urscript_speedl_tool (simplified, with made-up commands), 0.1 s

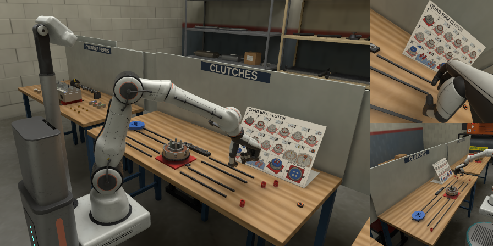R 264 663 1184, -4 100 -1, 79 4 61, 18, tips 24 38 155, 24 94 157, 9 62 105, -14 57 94, -30 55 84. Base. Camera 755, 1 36 93, 100 -2 0

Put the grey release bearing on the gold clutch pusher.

speedl(in_tool([-0.255, 0.085, 0.060, 0.10, 0.01, 0.09]), a=5)
rq_move(221)
set_thumb([0.000, 0.000, 0.000])
set_index([0.000, 0.000, 0.000])
set_middle([0.000, 0.000, 0.000])
set_ring([0.000, 0.000, 0.000])
set_little([0.000, 0.000, 0.000])
set_base([0.000, 0.000, 0.00])
